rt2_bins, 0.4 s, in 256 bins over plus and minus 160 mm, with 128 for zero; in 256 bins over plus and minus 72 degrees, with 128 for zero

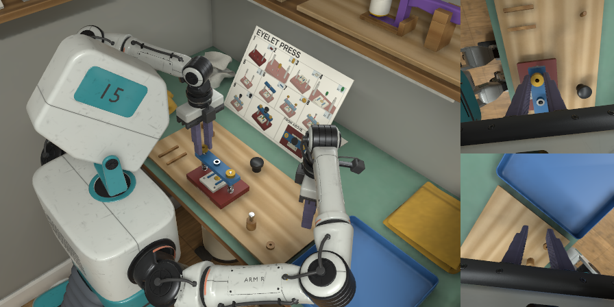R 439 -262 123, 0 1 -100, -87 -50 0, 38. L 396 106 127, 1 0 -100, 100 2 1, 26. Base. Camera -177 -689 1031, 47 55 -69, 76 -65 -1

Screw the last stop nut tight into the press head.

0 128 128 128 128 128 128 180 128 128 123 128 128 125 255 128 128 128
